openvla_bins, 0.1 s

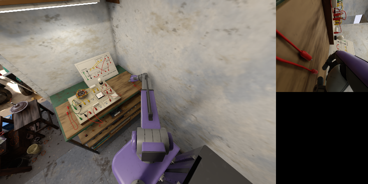R -71 -145 1149, -21 -7 97, -97 16 -20, 7, tips 18 29 104, 18 66 105, 6 36 87, -8 31 78, -18 32 70. Base. Head -42 50. Camera 1673, 0 -65 -76

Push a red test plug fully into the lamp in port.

128 131 131 128 127 127 20 128 128 128 128 128 128 128 128 128 128 128 128 128 128 128 128 128 128 128 128
